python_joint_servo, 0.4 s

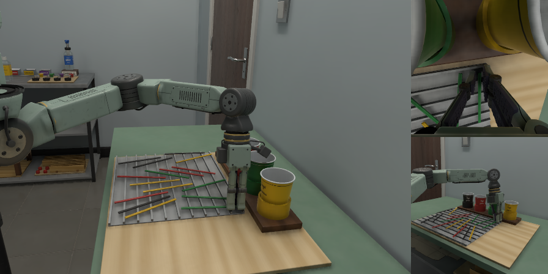R joints -43 98 86 92 73 85 -45, 764 -86 36, -2 -21 -98, -8 -97 21, 13. Torso joints 515. Base. Camera 539 -736 455, 20 92 -35, 98 -20 4
arm.servo_j([-0.752, 1.717, 1.502, 1.611, 1.271, 1.483, -0.780])
arm.gripper.move(0.013)
torso.move(0.515)
base.move(0.000, 0.000, 0.000)

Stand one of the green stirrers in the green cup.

arm.servo_j([-0.752, 1.723, 1.495, 1.609, 1.265, 1.489, -0.780])
arm.gripper.move(0.008)
